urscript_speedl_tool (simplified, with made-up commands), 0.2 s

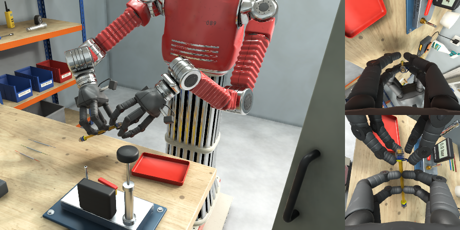R -176 449 715, 37 74 -56, -33 -45 -83, 0, tips 18 -9 128, 18 7 128, -18 8 128, -18 -8 128. L -124 423 709, -72 65 -25, -38 -67 -64, 4, tips 18 9 147, 18 -11 147, -18 -13 147, -18 23 146. Camera 537, 2 46 89, 100 -5 0

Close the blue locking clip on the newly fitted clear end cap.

right: speedl(in_tool([0.000, 0.000, 0.000, 0.00, 0.00, 0.00]), a=5)
right: rq_move(255)
right: set_thumb([0.000, 0.000, 0.000])
right: set_index([0.000, 0.000, 0.000])
right: set_middle([0.000, 0.000, 0.000])
right: set_ring([0.000, 0.000, 0.000])
left: speedl(in_tool([-0.001, 0.010, -0.003, -0.21, 0.00, 0.54]), a=5)
left: rq_move(255)
left: set_thumb([0.000, -0.013, 0.000])
left: set_index([0.000, 0.014, 0.000])
left: set_middle([0.000, -0.013, 0.001])
left: set_ring([0.000, 0.000, 0.000])
